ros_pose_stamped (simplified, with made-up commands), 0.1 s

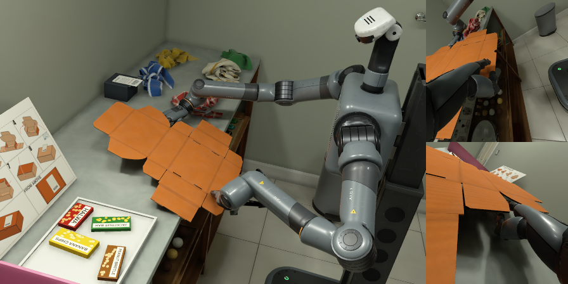R 737 -129 788, 20 35 -91, 46 79 40, 51, tips 35 82 92, 34 147 92, 6 153 101, -22 144 97. L 384 224 766, 3 -5 -100, -40 92 -6, 50, tips 35 -82 91, 33 -143 97, 6 -153 101, -22 -146 96. Base. Camera 192 1368 1723, 20 -84 -51, -95 -29 11
right_pose: {position: {x: 0.7365, y: -0.1286, z: 0.7876}, orientation: {x: 0.256, y: 0.944, z: 0.200, w: 0.051}}
right_gripper: {position: 0.0514}
right_thumb: {thumb_x: 0.0348, thumb_y: 0.0817, thumb_z: 0.0918}
right_index: {index_x: 0.0338, index_y: 0.1466, index_z: 0.0917}
right_middle: {middle_x: 0.0056, middle_y: 0.1527, middle_z: 0.1010}
right_ring: {ring_x: -0.0219, ring_y: 0.1442, ring_z: 0.0973}
left_pose: {position: {x: 0.3838, y: 0.2243, z: 0.7658}, orientation: {x: -0.203, y: 0.979, z: -0.028, w: 0.008}}
left_gripper: {position: 0.0495}
left_thumb: {thumb_x: 0.0348, thumb_y: -0.0817, thumb_z: 0.0911}
left_index: {index_x: 0.0333, index_y: -0.1426, index_z: 0.0967}
left_middle: {middle_x: 0.0056, middle_y: -0.1529, middle_z: 0.1015}
left_ring: {ring_x: -0.0220, ring_y: -0.1456, ring_z: 0.0956}
base: {forward: 0.0000, left: 0.0000, turn_left: 0.000}

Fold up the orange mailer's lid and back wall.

right_pose: {position: {x: 0.7365, y: -0.1287, z: 0.7878}, orientation: {x: 0.256, y: 0.944, z: 0.200, w: 0.051}}
right_gripper: {position: 0.0520}
right_thumb: {thumb_x: 0.0347, thumb_y: 0.0818, thumb_z: 0.0918}
right_index: {index_x: 0.0348, index_y: 0.1506, index_z: 0.0847}
right_ring: {ring_x: -0.0223, ring_y: 0.1441, ring_z: 0.0973}
left_pose: {position: {x: 0.3998, y: 0.2069, z: 0.8105}, orientation: {x: -0.234, y: 0.972, z: -0.016, w: 0.007}}
left_gripper: {position: 0.0494}
left_thumb: {thumb_x: 0.0347, thumb_y: -0.0819, thumb_z: 0.0913}
left_index: {index_x: 0.0334, index_y: -0.1425, index_z: 0.0963}
left_middle: {middle_x: 0.0056, middle_y: -0.1528, middle_z: 0.1016}
left_ring: {ring_x: -0.0213, ring_y: -0.1434, ring_z: 0.0987}
